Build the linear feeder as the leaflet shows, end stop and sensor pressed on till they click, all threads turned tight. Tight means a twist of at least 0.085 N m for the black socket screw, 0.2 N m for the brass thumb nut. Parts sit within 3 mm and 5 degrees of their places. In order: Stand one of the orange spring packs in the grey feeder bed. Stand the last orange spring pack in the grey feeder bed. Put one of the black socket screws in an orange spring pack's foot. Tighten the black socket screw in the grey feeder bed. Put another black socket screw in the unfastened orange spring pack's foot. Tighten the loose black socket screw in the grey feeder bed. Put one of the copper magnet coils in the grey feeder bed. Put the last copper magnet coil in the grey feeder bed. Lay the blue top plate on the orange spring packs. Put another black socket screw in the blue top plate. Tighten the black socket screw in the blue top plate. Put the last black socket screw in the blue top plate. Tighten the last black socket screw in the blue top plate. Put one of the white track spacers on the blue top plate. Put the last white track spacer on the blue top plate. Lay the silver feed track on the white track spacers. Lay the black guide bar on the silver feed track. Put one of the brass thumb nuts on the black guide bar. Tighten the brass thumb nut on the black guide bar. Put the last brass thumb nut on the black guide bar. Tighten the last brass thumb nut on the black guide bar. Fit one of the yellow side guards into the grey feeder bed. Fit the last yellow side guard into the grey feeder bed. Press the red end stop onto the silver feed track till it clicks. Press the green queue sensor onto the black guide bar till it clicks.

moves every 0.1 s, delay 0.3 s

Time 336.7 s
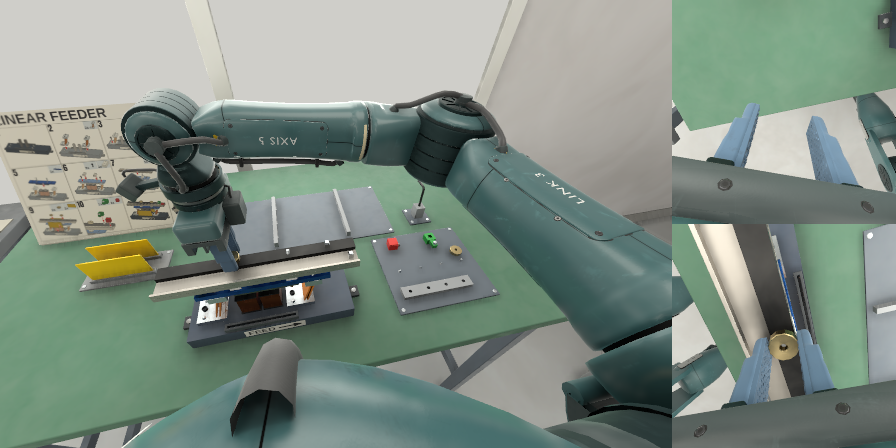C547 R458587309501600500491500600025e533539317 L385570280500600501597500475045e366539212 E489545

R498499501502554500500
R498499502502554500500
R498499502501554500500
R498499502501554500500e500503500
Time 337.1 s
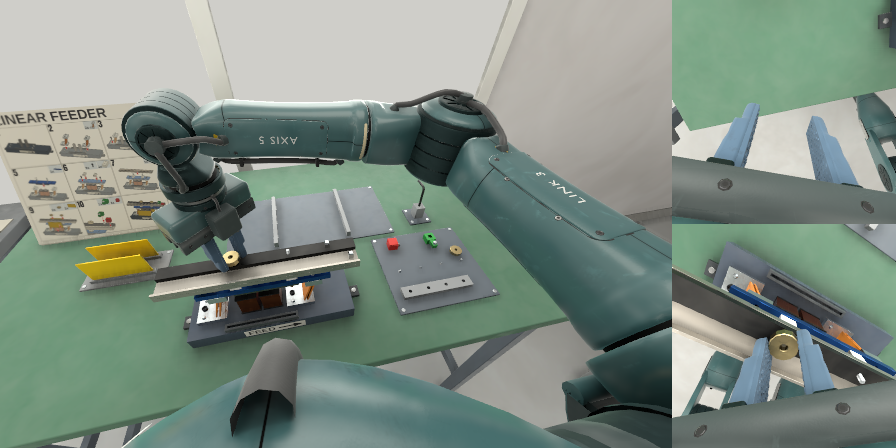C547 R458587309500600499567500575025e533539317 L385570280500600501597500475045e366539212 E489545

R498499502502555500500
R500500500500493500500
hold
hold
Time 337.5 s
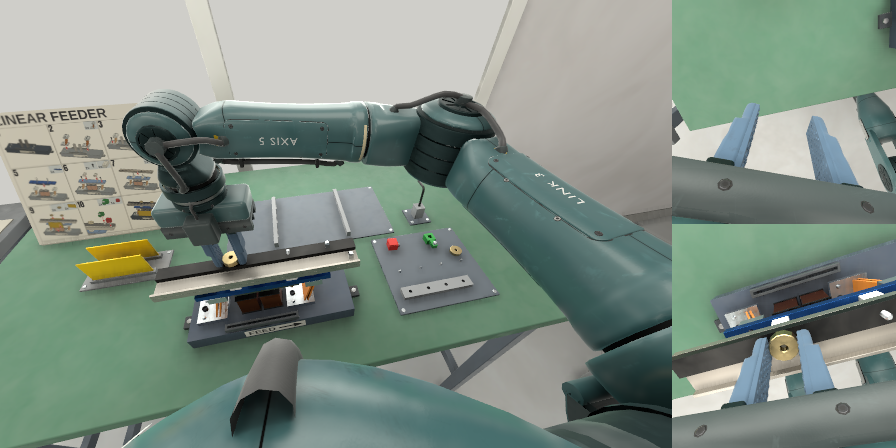C547 R458587309500600499600500505025e533540317 L385570280500600501597500475045e366540212 E489545

hold
hold
R500500500500516500500
R500500500500532500500
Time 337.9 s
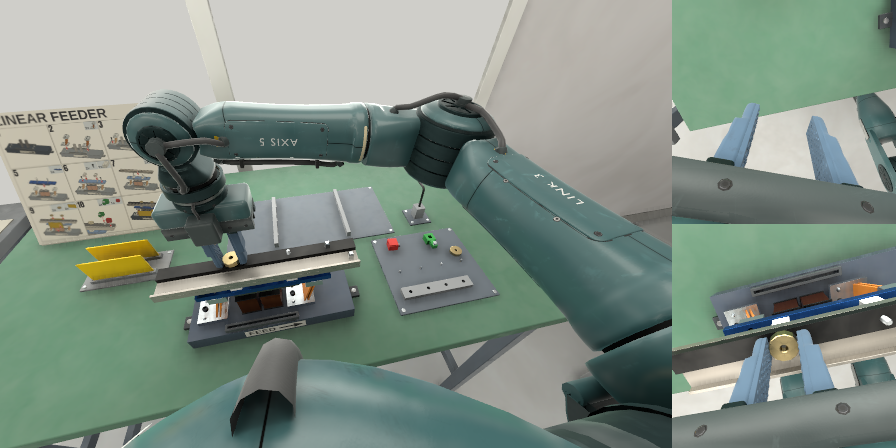C547 R458587309500600499598500520025e533540317 L385571280500600501597500475045e367539212 E489545

R500500500500540500500
R500500500500538499500
R500500500500524499500
hold
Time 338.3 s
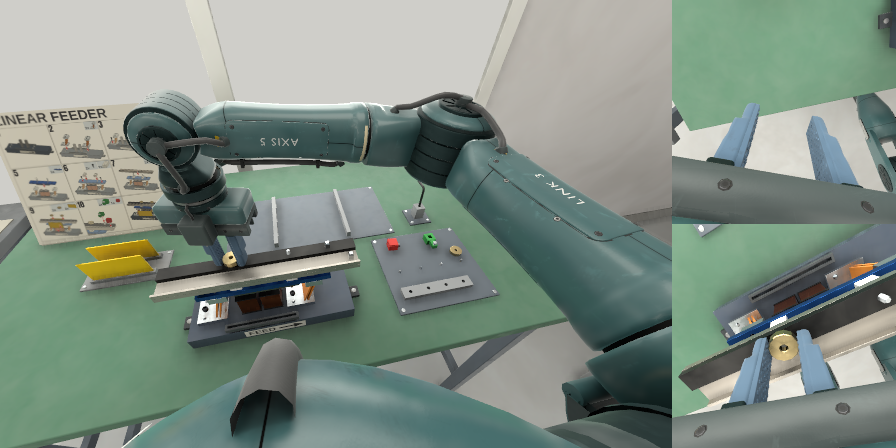C547 R458587309500600499600500491026e533540317 L385571280500600501597500475045e367540212 E489545

R500500500500502500500
hold
R500500500500501500510
R500500500500500500508
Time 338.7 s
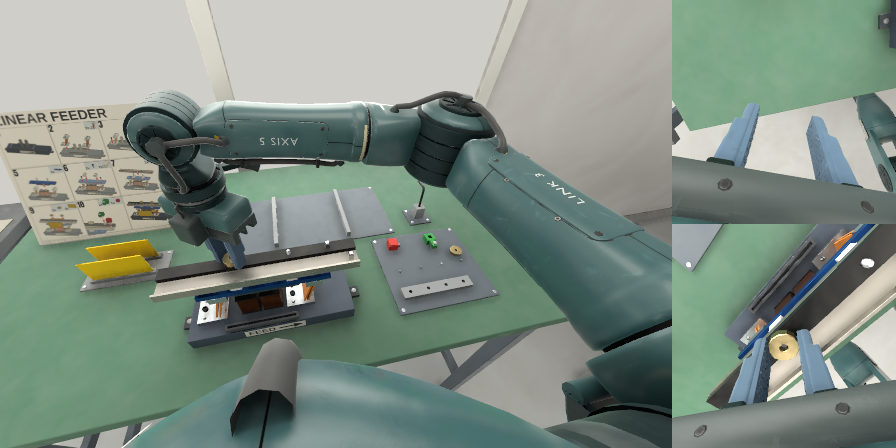C547 R458587309500600499593499463026e533540317 L385571280500600501597500475045e367540212 E489545

hold
hold
R500499500
R500493500
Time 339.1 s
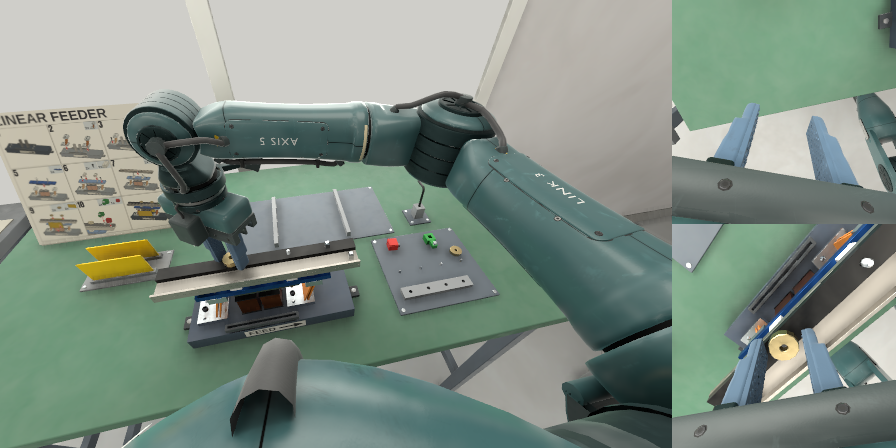C547 R458587309500600499593500463034e533540317 L385571280500600501597500475045e367540212 E489545

R502486501
R511481504500498500500
R523480507500495500500
R538485511500492500500
R550492515500489500500
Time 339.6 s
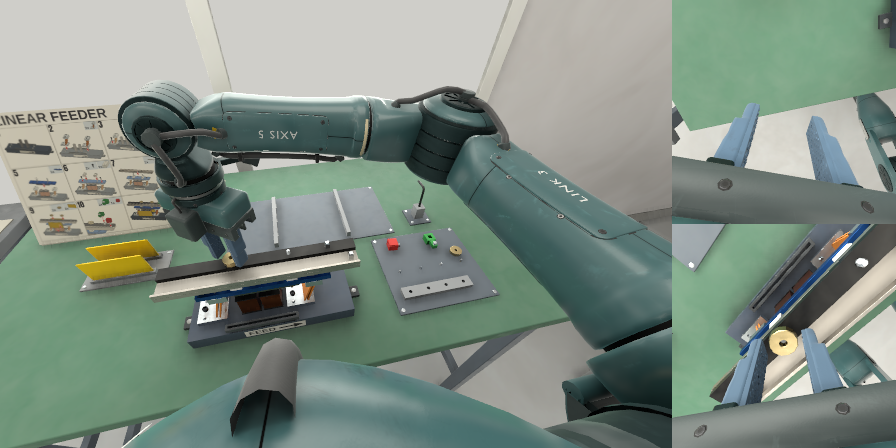C547 R459584309500600499593499463034e533538317 L385571280500600501597500475045e367539212 E489545

R555499517500488500500
R555504517500487500500
R555507516500487499500
R555509516500488499500
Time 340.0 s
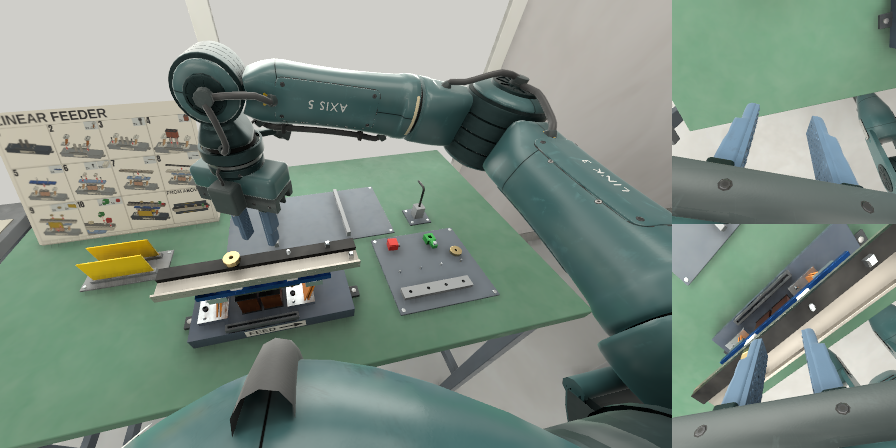C547 R474578314500600499596500474034e549536320 L385571280500600501597500475045e367540212 E489545

R554511517499488500500
R554513517499488500500
R554514516500488500500
R553516516500488500500
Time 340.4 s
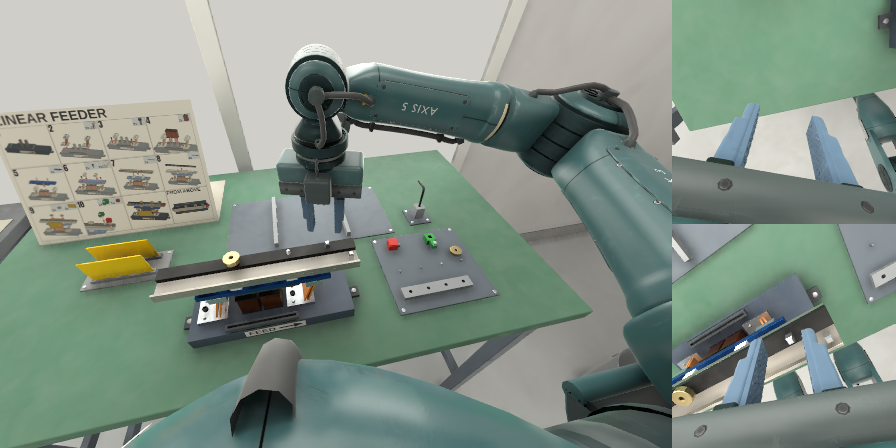C547 R499580322500600500600500493034e573539319 L385571280500600501597500475045e367540211 E489545

R552517516500488500500
R553519516500488499504
R553521515500489499500
R551522515500489500500
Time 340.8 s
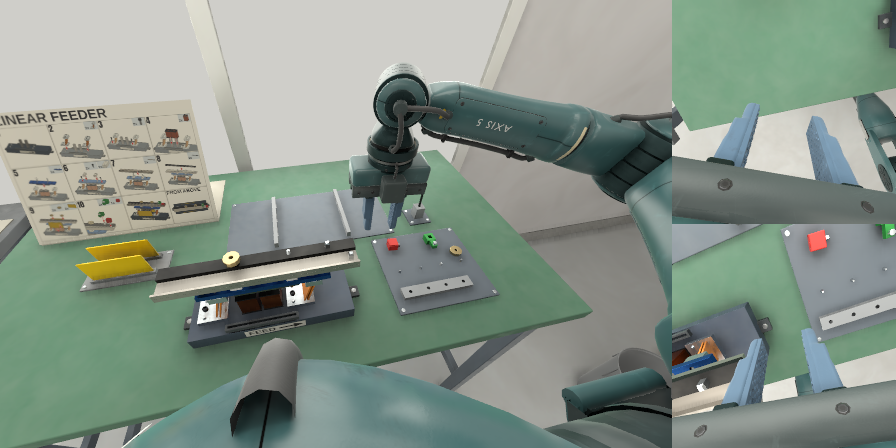C547 R522587329499600499599501511034e595543310 L385571280500600501597500475045e367540212 E489545

R550525516500488500500
R548528515500489500500
R543530513501490500500
R538531511501491500500
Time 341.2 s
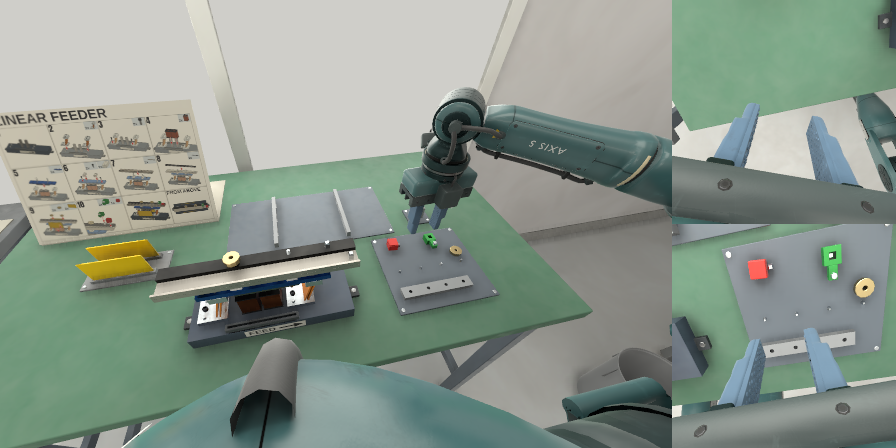C547 R546596336500600499596500528038e610547298 L385571280500600501597500475045e367540211 E489545

R528529508500494500500e507503490
R517525505500497500500e503501496
R508519503501498500500
R503512502
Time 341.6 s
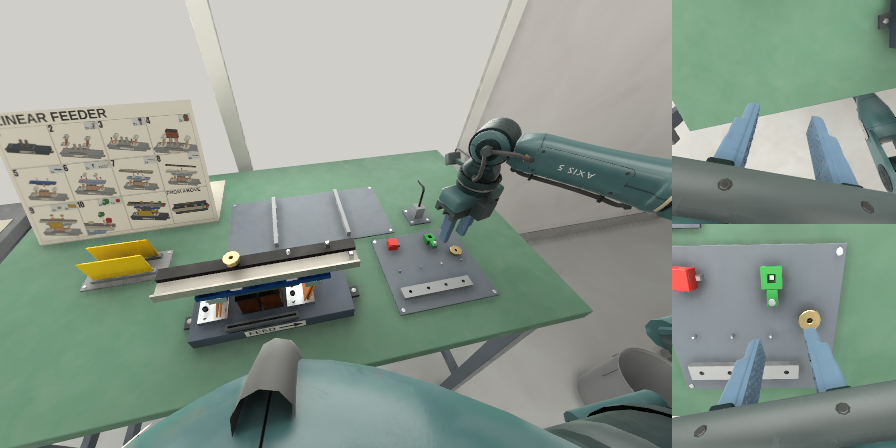C547 R565609342500600500590500543038e618549289 L385571280500600501597500475045e367540212 E489545

hold
R500502500
hold
hold
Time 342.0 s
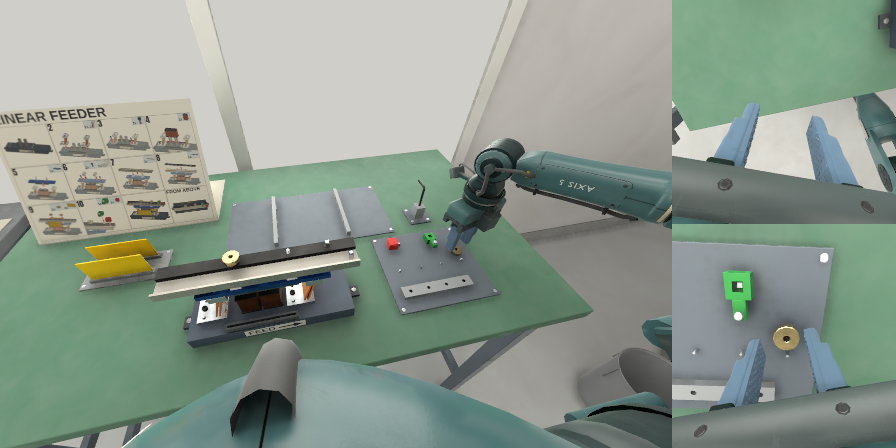C547 R570617344500600500589500546038e619550287 L385570280500600501597500475045e367539212 E489545

R500505499
R501510498
R501511498
R501509500
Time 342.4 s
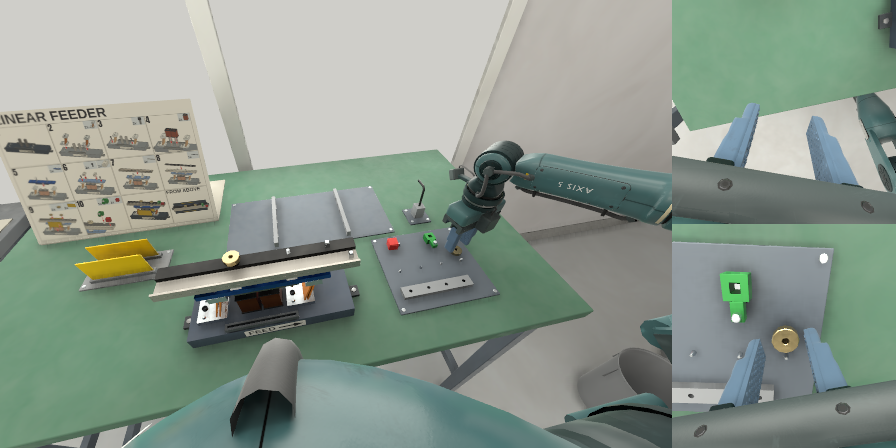C547 R570618344500600500589500546038e619550288 L385570280500600501597500475045e367539212 E489545

R500505500
R500501500
hold
R500500500500500500477
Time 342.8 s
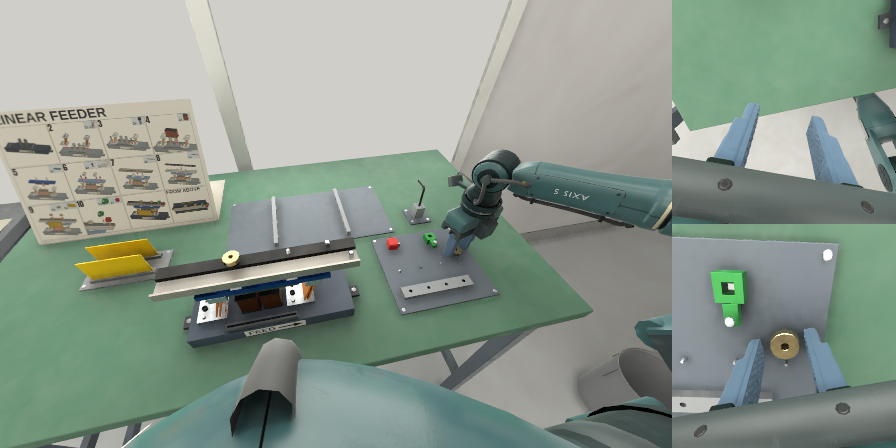C547 R570622343500600500589500546038e619551287 L385570280500600501597500475045e367539212 E489545

hold
hold
hold
hold
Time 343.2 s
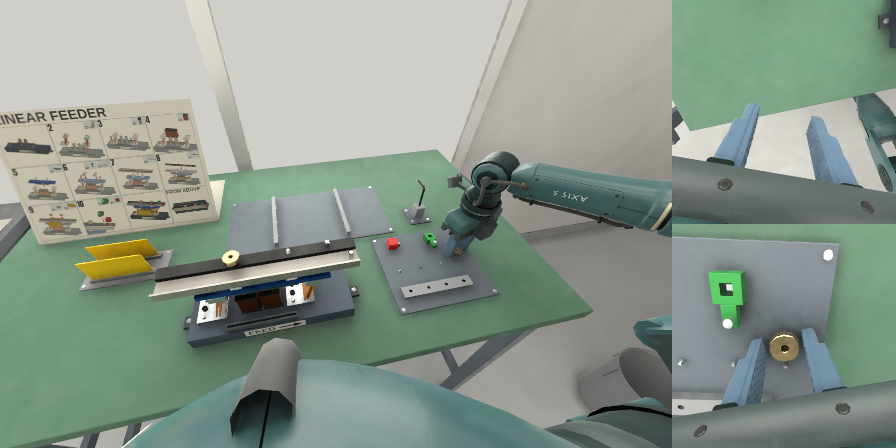C547 R570622343500600500589500546030e619551287 L385570280500600501597500475045e367539212 E489545

hold
R500494500
R499487500
R497478499500497500500
R492472498500493500500
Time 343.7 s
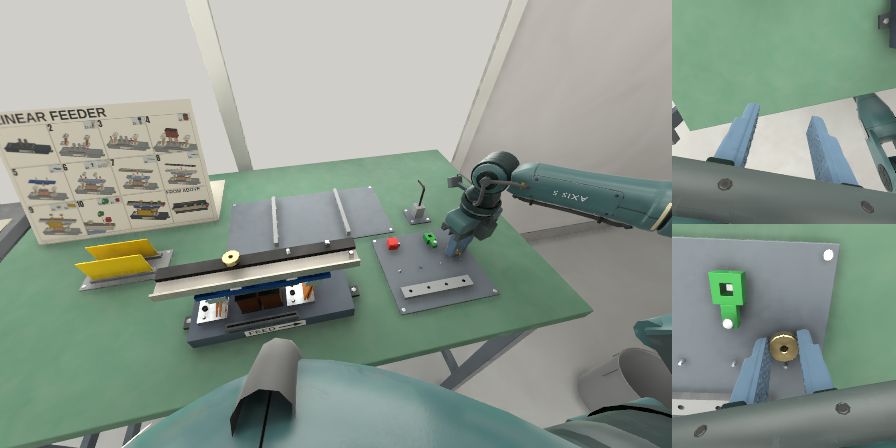C547 R570622343500600500589500546025e619551287 L385570280500600501597500475045e367539212 E489545

R484469496499486500500
R476469493499479500500
R471471492500474500500
R470474491500472500500
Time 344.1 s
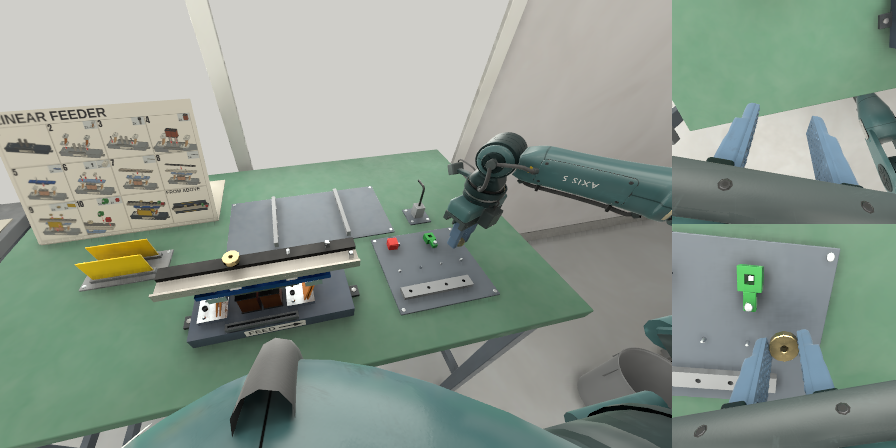C547 R568612343500600500585500553025e619549287 L385570280500600501597500475045e367539212 E489545

R469478491499471500500
R467480491499471500500
R467482491500471500500e483493518
R467483491500471501500e483492517
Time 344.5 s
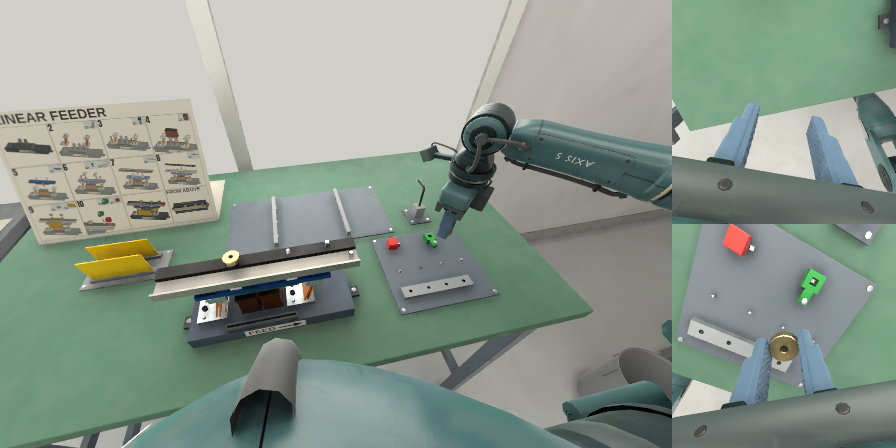C547 R555599339500600500557500582025e616547292 L385570280500600501597500475045e367539212 E489545

R468484491500471501500
R467485490500470500500
R466486490500470500500
R467487491499470500500
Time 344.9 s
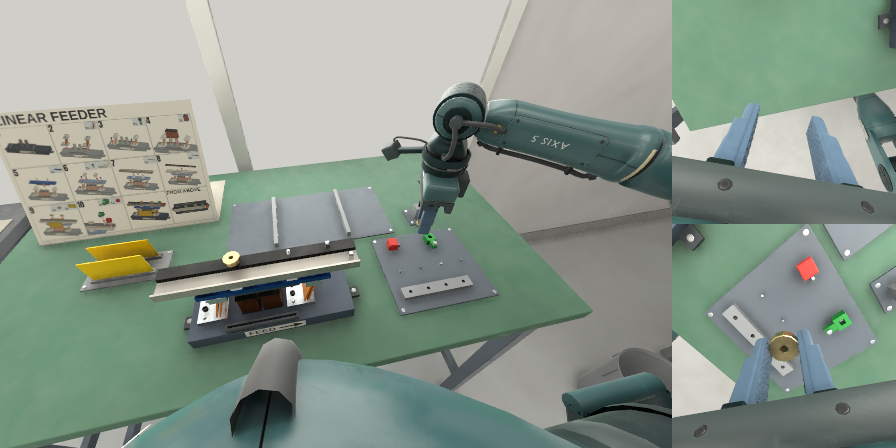C547 R541592335500600500516500599025e609545300 L385570280500600501597500475045e367539212 E489545

R467488491499470501500
R467489490500470501500
R466490490500470500500
R466490491500470500500
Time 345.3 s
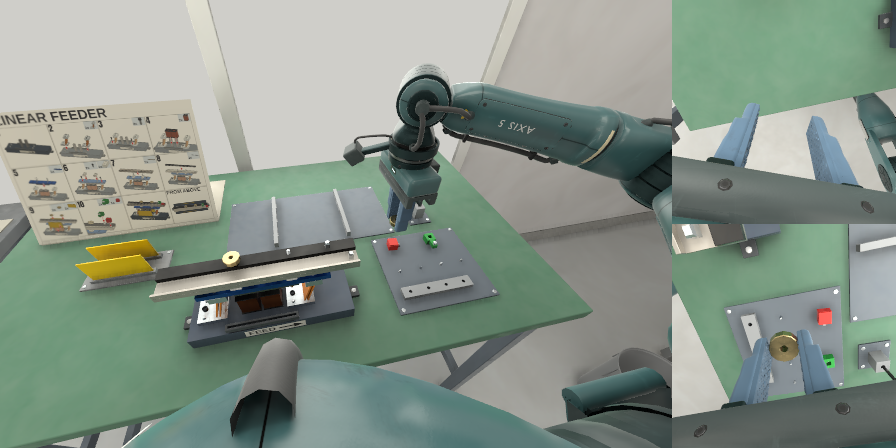C547 R526586330501600500470500595025e599543308 L385570280500600501597500475045e367539212 E489545

R467491491500470501500
R467492490499470501500
R466493490500469500500e469492509
R466495490500469500500e469486507 Le500500500
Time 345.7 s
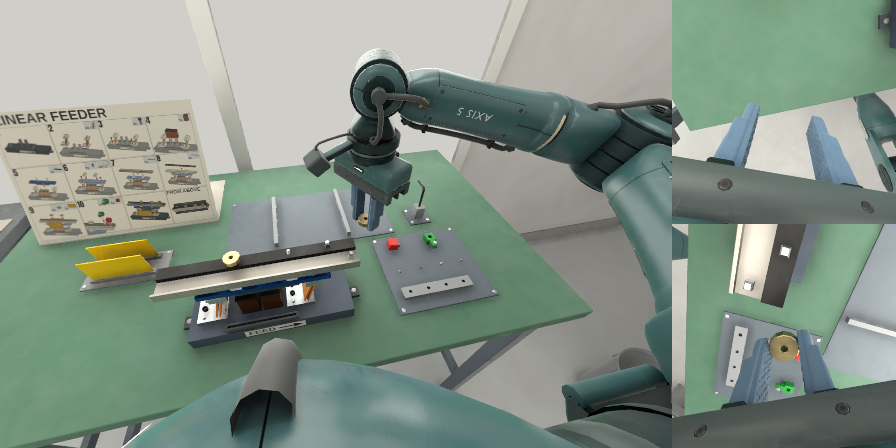C547 R511581326500600500430500571025e586541314 L385570280500600501597500475045e367539212 E489545

R466496490500469501500e471483505
R467497491500470501500
R470501491500472500500
R472503492500475500500
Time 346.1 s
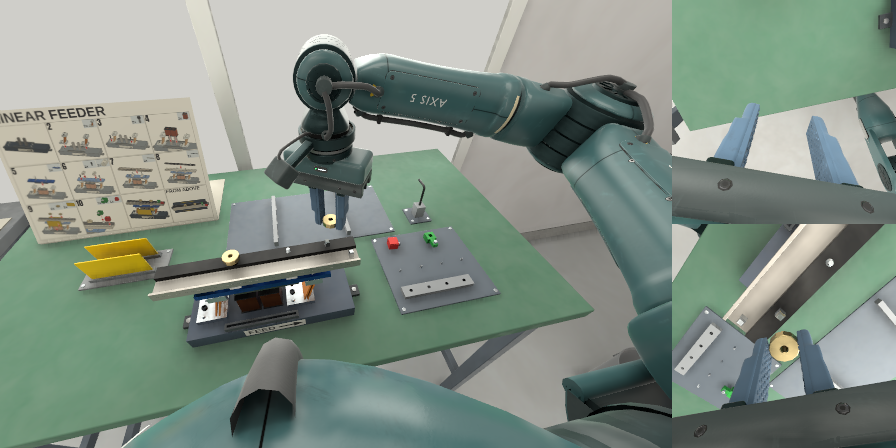C547 R496578321500600500405500531025e572537319 L385570280500600501597500475045e367540212 E489545

R478506494500480500500
R484509496500485501500
R490509497500491501500
R495508498500496500500
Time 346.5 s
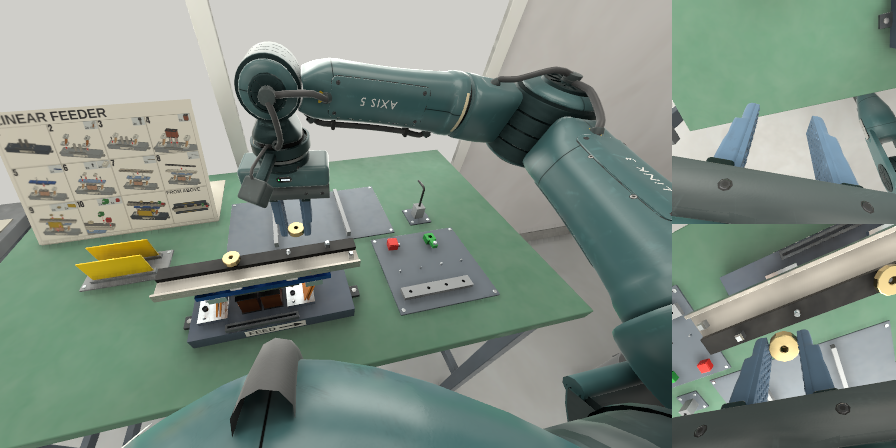C547 R483579317501600500400501491025e559535320 L385570280500600501597500475045e367539212 E489545

R499505500
hold
hold
hold
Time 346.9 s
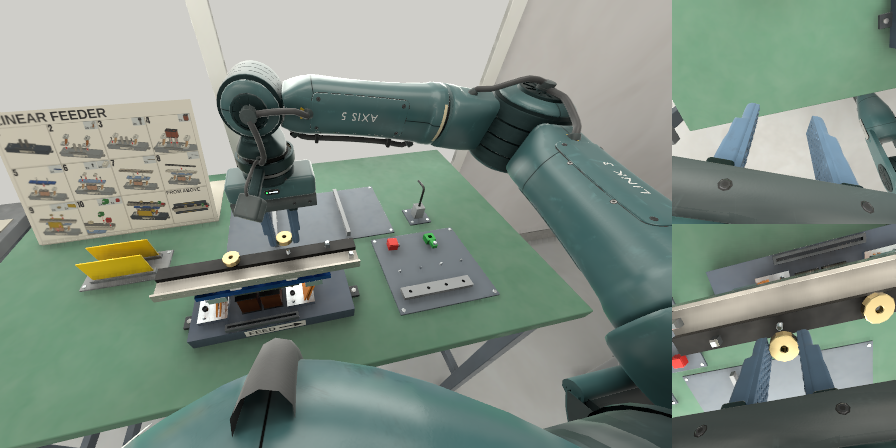C547 R479583316500600500402500479025e554537320 L385570280500600501597500475045e367539212 E489545

hold
R501501498
R501502497
R501502497
R501502496
R502502496
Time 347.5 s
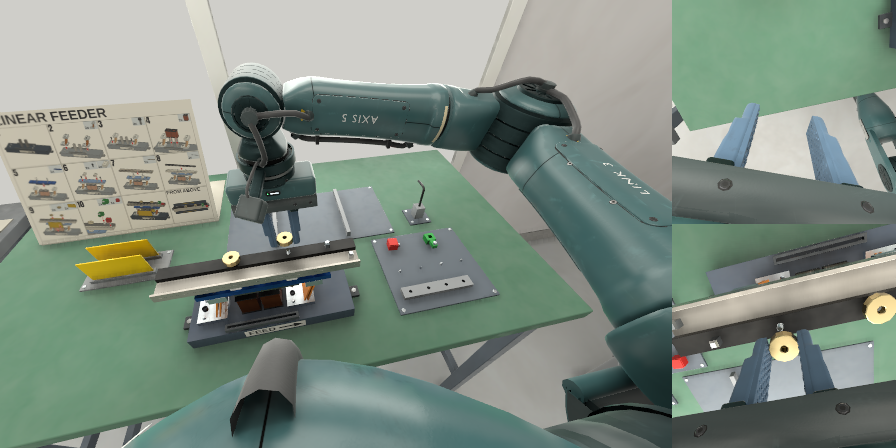C547 R479583316500600500402500479025e554537320 L385570280500600501597500475045e367539212 E489545

R502502497
R501503498
R500504499
R499504500
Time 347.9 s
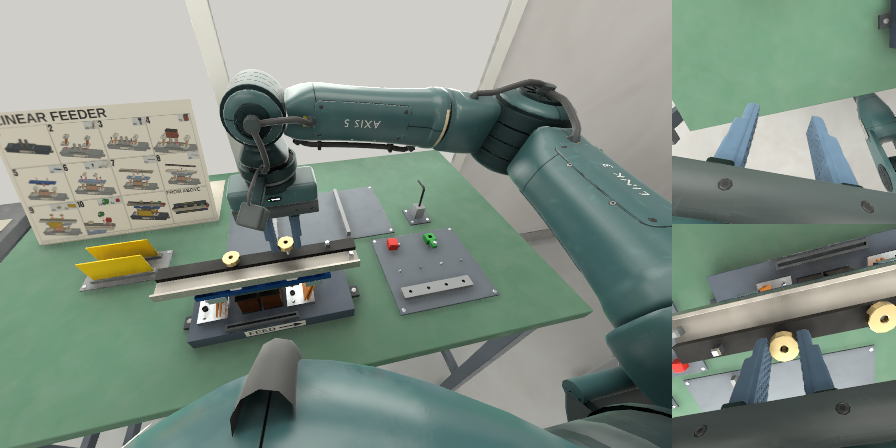C547 R480584315500600500402500479025e555538320 L385570280500600501597500475045e367539212 E489545

R500504500
hold
hold
hold
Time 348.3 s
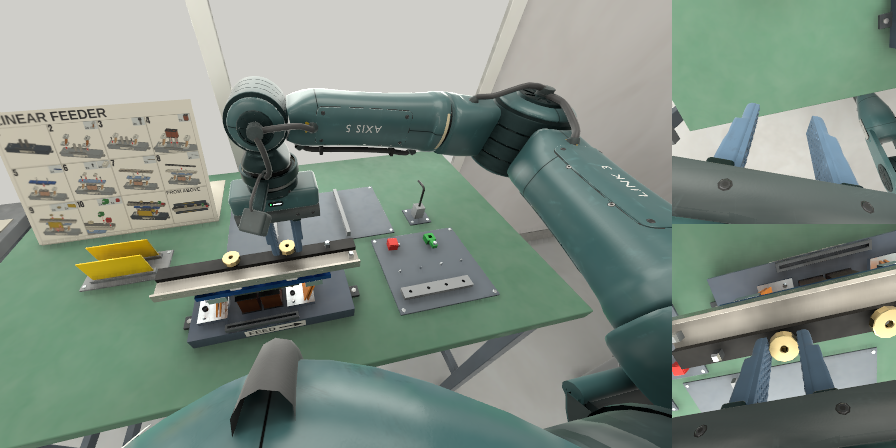C547 R480586314500600500402500479025e555538320 L385570280500600501597500475045e367539212 E489545

R499502500
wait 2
R500502500500523500500
R500502500500546500500
R500502500500553500500
R500502500500554500500
R500502500501555500500
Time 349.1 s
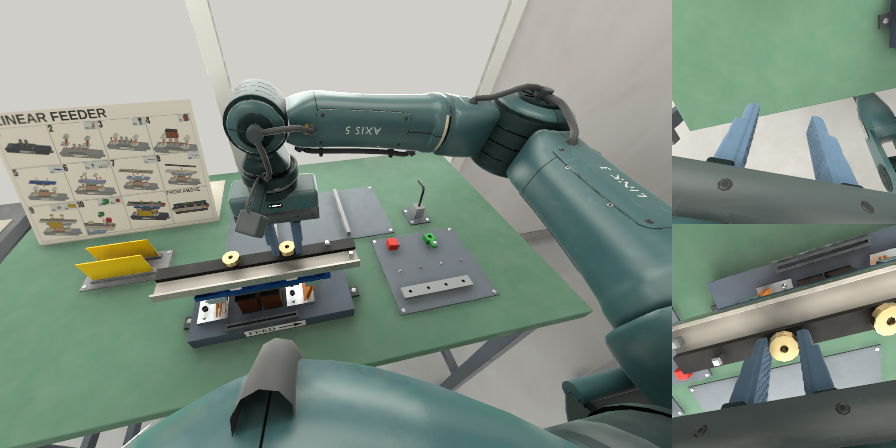C547 R480586314500600500400500492025e555539320 L385570280500600501597500475045e367539212 E489545

R500502500501555500500
R500502500500554500500
R500501500500555499500
R500501500501555499500
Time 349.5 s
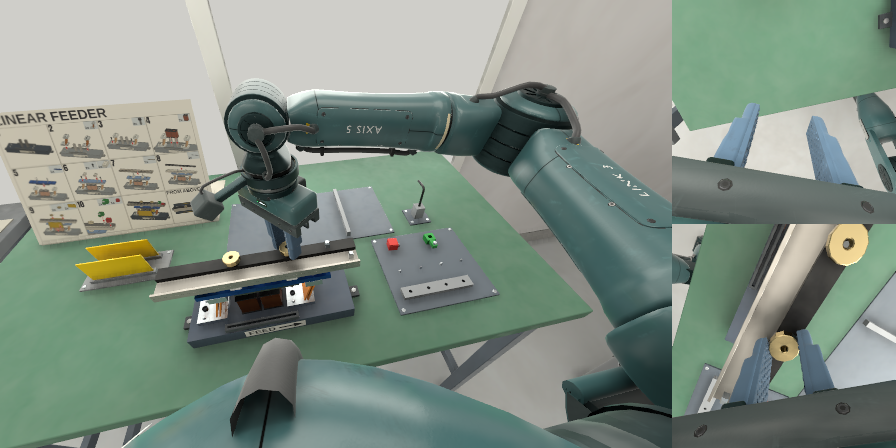C547 R480586314500600500426500567025e555538320 L385570280500600501597500475045e367539212 E489545

R500501500501555500500
R500501500500554500500
R500501500500554499500
R500501500501554499500
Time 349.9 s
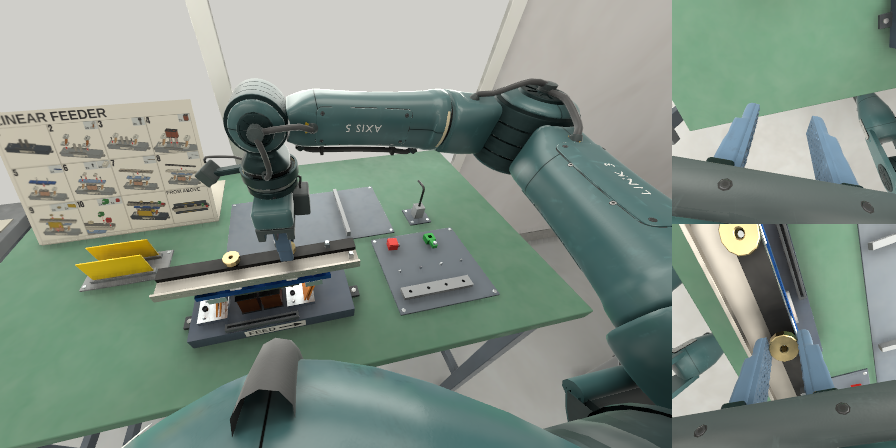C547 R480586314500600500499500600025e555537320 L385570280500600501597500475045e367539212 E489545

R500501500501554499500
R500501499501555499500
R500501499501554499500
R500501499500554499500e499493499
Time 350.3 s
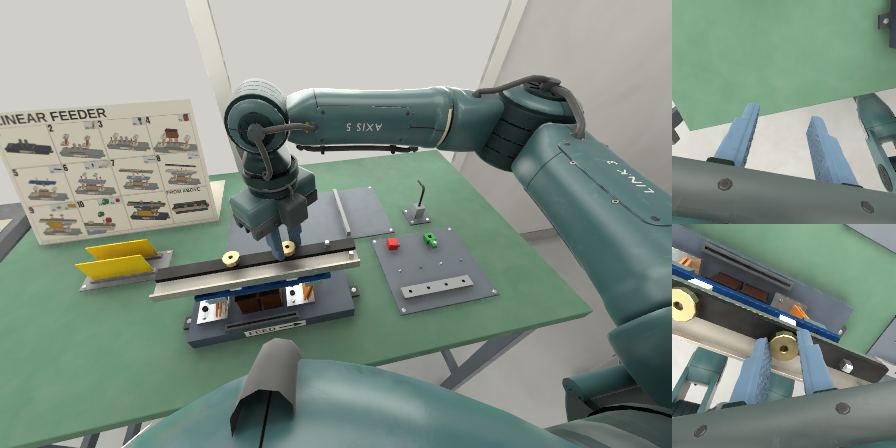C547 R480586314500600500573500569025e555536320 L385570280500600501597500475045e367539212 E489545

R500501499500554500500
R500501499500554500500
R499501499500554499500
R499501499500554499500
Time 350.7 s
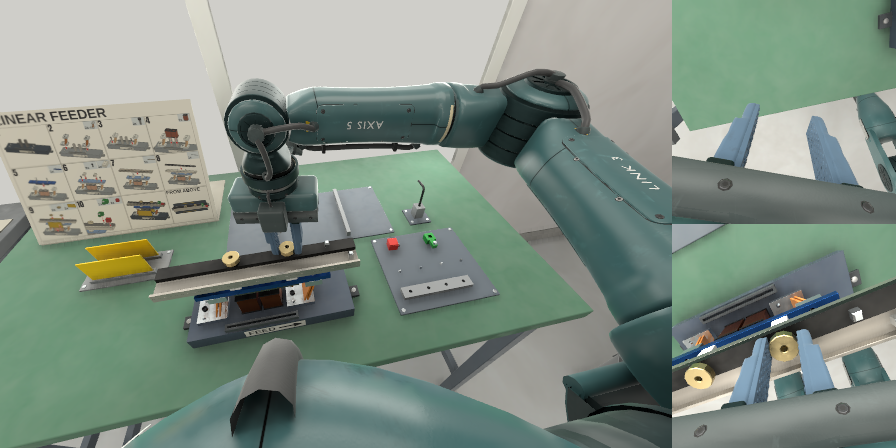C547 R480586314500600500600500493025e556534320 L385570280500600501597500475045e366539212 E489545

R499501500500550500500
R499501500500531500500
R499501500500511500510
hold
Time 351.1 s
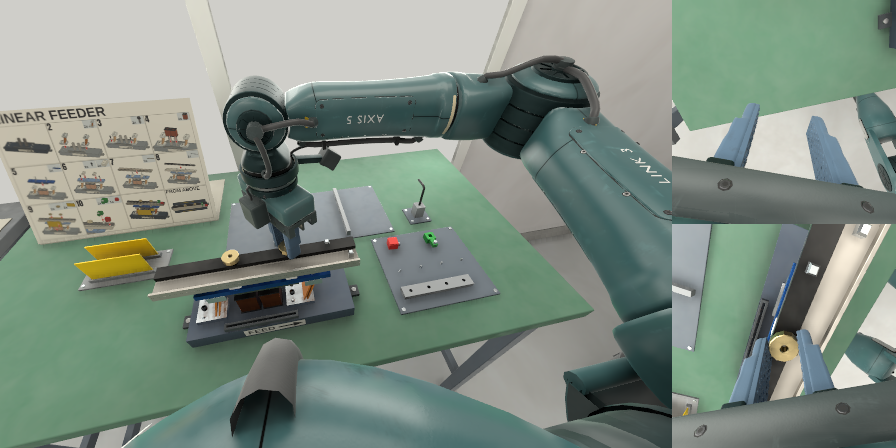C547 R480585314500600500563500422025e556531320 L385569280500600501597500475045e366539212 E489545

hold
hold
R500499500500496500500
R500499500500477500500
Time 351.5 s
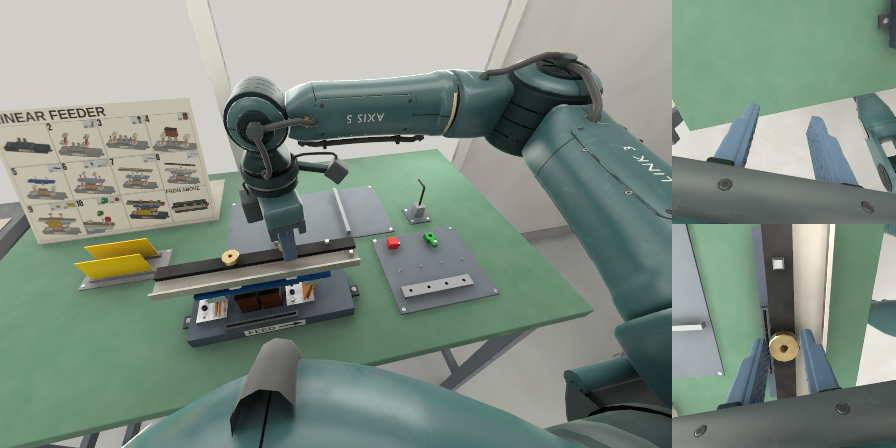C547 R480586314500600500538500408034e556531320 L385570280500600501597500475045e367539212 E489545

R500500500500457500500
R500501500500449500500
R500500500499448500500
R500500499499447500500
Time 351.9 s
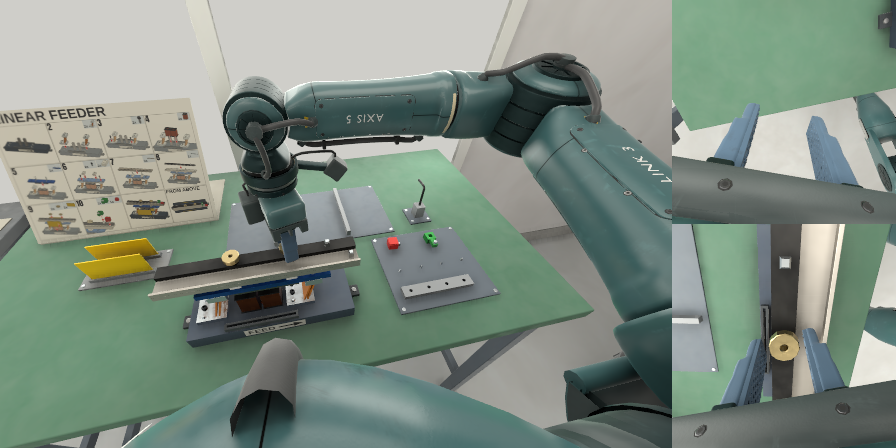C547 R480586314500600500552500415035e556531320 L385570280500600501597500475045e367539212 E489545

R500500500500447501500
R500500500500448501500
R500500500500447500500
R500500500500447500500
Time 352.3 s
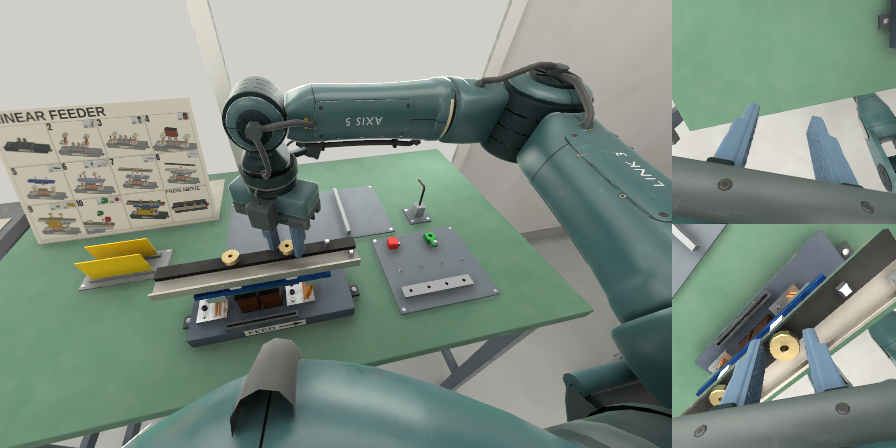C547 R480586314500600500597500477035e555533320 L385570280500600501597500475045e367539212 E489545

R500500500499447500500
R500500500499447500500
R500500500500447500500
R500500500500447501500
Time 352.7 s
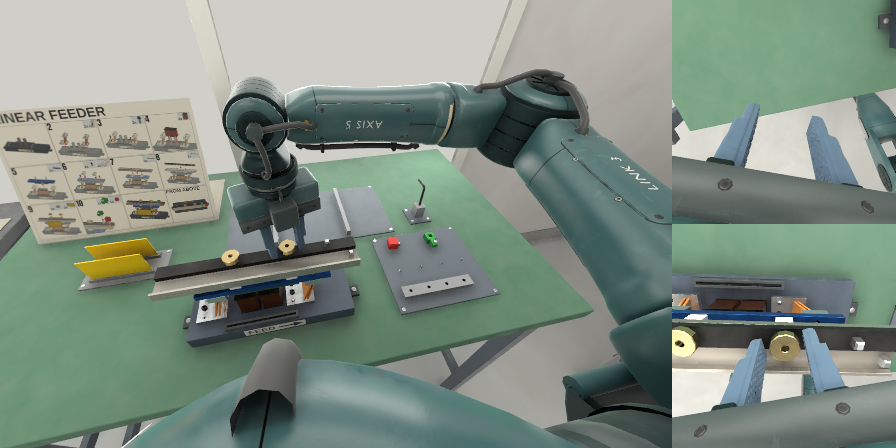C547 R480586314500600500584500554035e555535320 L385570280500600501597500475045e367539212 E489545

R500500500499447501500e500499500
R500500500500447500500
R500500500500447500500
R500501500499447500500
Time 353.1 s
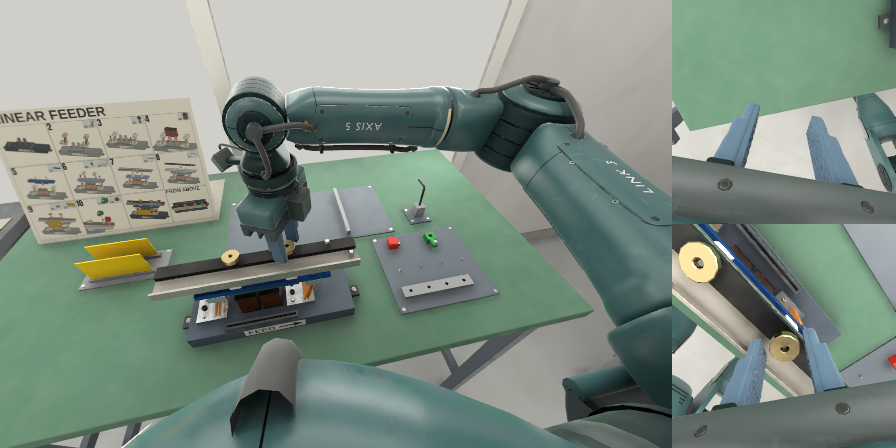C547 R480586314500600500519500598035e555537320 L385570280500600501597500475045e367539212 E489545

R500500500499447500500
R500500500500447500500
R500500500500447501500
R500500500499448501500
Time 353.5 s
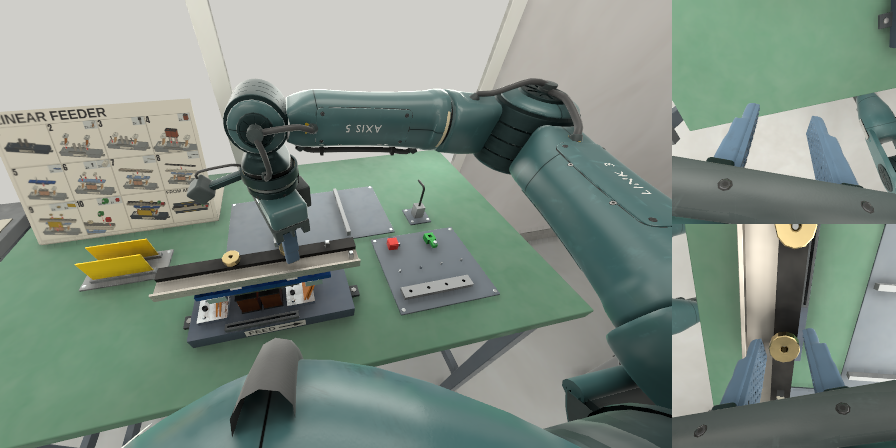C547 R480586314500600500442500581035e555537320 L385570280500600501597500475045e367539212 E489545

R500500500499448500500
R500500500500447500500
R500500500500447500500
R500500500500447500500
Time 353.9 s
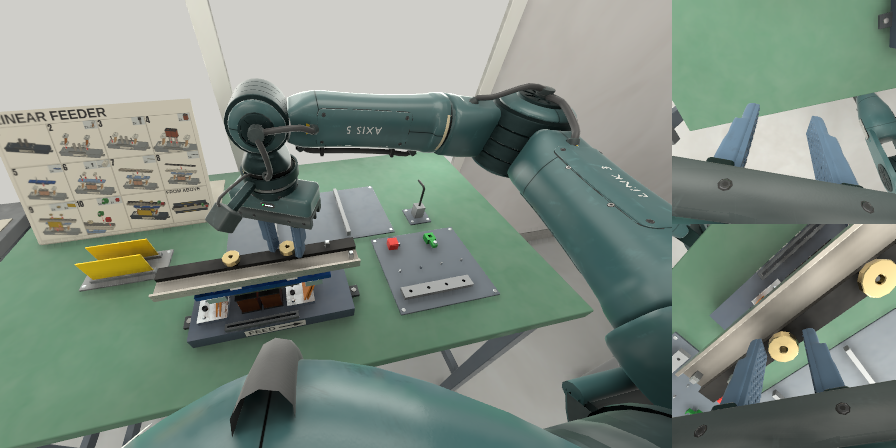C547 R480586314500600500401500515035e555539320 L385570280500600501597500475045e367539212 E489545

R500500500500447500500
R500500500499447500500
R500500500499450500500
R500500501500461500500
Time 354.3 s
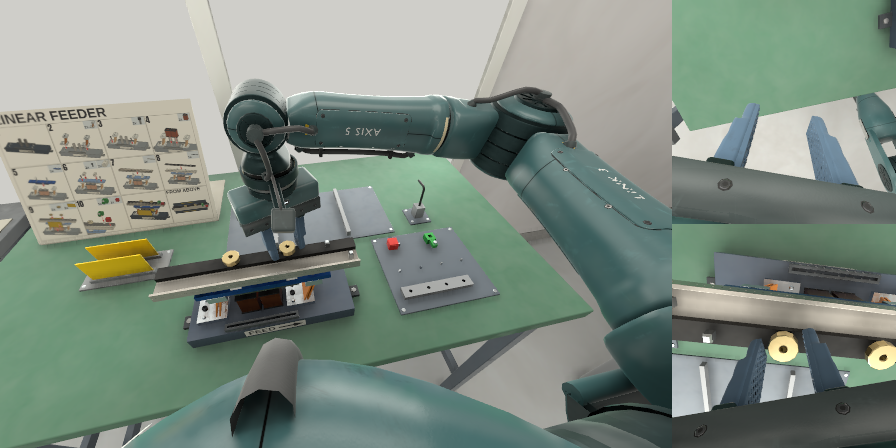C547 R480586314500600500421500439035e555540320 L385570280500600501597500475045e367539212 E489545

R500500501500476500500
R500500500500488500500
R500500500
hold
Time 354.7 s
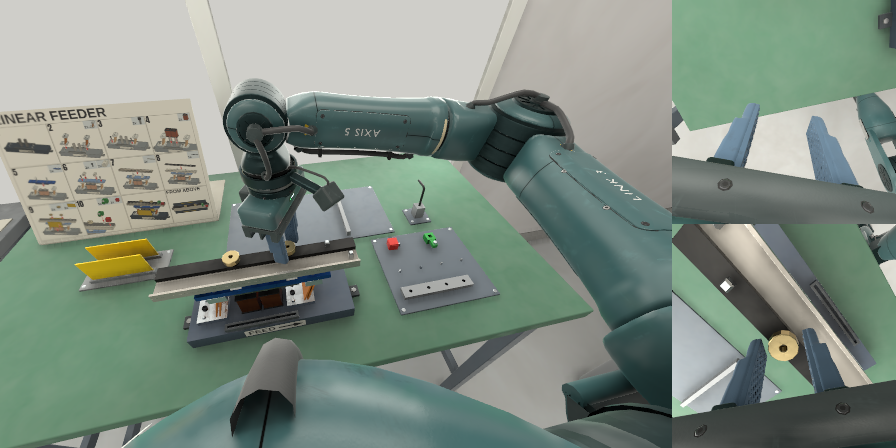C547 R480586314500600500481500402035e555540320 L385570280500600501597500475045e367539212 E489545

R500500500500501500479
hold
hold
hold
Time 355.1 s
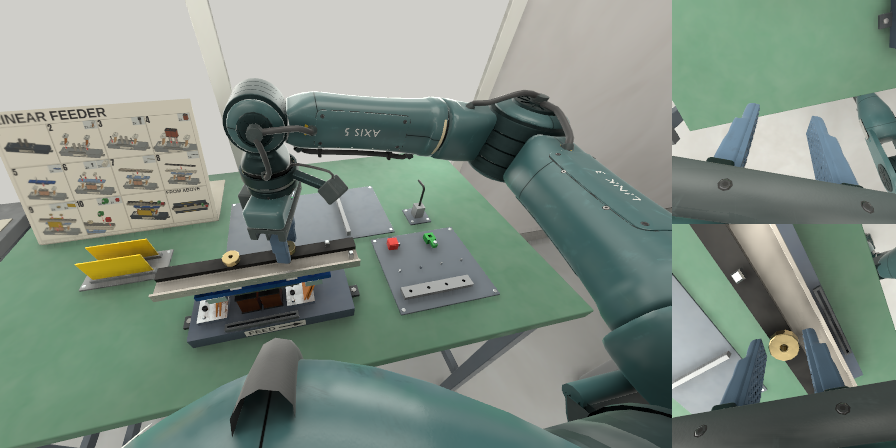C547 R480586314500600500491500400035e555540320 L385570280500600501597500475045e367539212 E489545

hold
hold
R500500501500523500500
R500500501500546500500
R500500500501553500500
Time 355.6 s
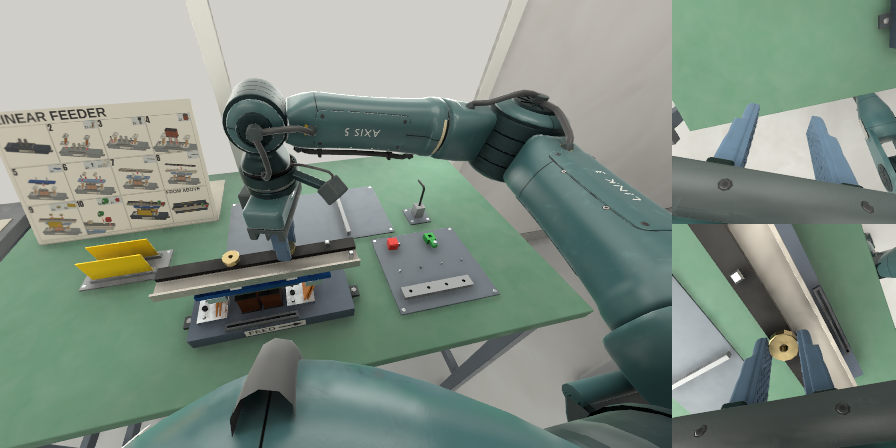C547 R480586314500600500491500400025e555540320 L385570280500600501597500475045e367539212 E489545

R500500500501554500500e502495500
R500500500501554500500
R500500500501555499500
R500499500500554499500
